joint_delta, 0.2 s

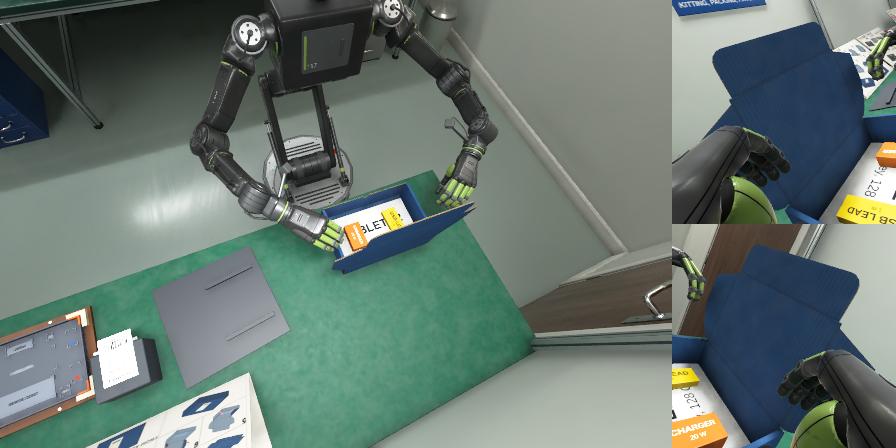R joints 50 40 -30 82 90 -53 -23, 621 -187 963, 25 49 -83, 69 51 51, 50, tips 15 15 124, 21 79 125, 4 79 125, -12 80 122, -27 82 109. L joints 55 43 -41 82 95 -46 -22, 624 168 965, 25 -50 -83, -69 51 -51, 50, tips 15 -14 125, 21 -79 126, 4 -79 125, -12 -80 122, -28 -81 109. Torso joints 360. Base. Camera 874 -361 1740, -32 24 -92, 38 92 10

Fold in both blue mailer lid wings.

R476515522509508527565501t500500500i500500500m500500500r500500500l500500500 L478518518508512526562499t500500500i500500500m500501500r500500500l500500500 B500500500
